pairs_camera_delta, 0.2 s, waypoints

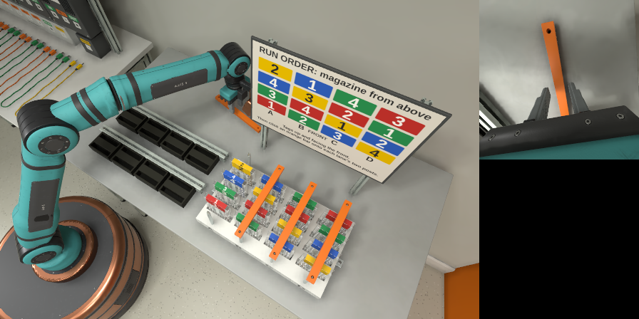R -13 -202 1095, 2 49 87, 67 -65 35, 36. Base. Camera 905, -3 -48 -88

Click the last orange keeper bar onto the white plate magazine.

position x=+2 y=+1 z=+0 rotation rx=+0.6 ry=+0.8 rz=+0.8 | base forward=+0 left=+0 turn_left=+0.0
